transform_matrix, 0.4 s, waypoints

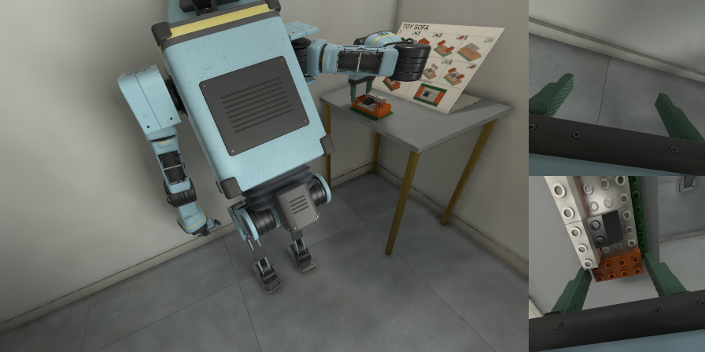R 119 -580 770, 1 0 -100, 2 100 0, 72. L 291 286 236, 49 -22 -84, -8 -97 21, 110. Base. Camera -682 204 1251, 74 -23 -63, -43 -89 -18
right matrix: -1.000 0.022 0.006 0.119 0.022 1.000 0.000 -0.580 -0.006 0.000 -1.000 0.770; gripper: 0.072
left matrix: 0.866 -0.078 0.493 0.291 0.041 -0.974 -0.225 0.286 0.498 0.215 -0.840 0.236; gripper: 0.110
base: 0.000 0.000 0.000

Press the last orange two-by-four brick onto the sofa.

right matrix: -1.000 0.022 0.006 0.090 0.022 1.000 0.000 -0.579 -0.006 0.000 -1.000 0.856
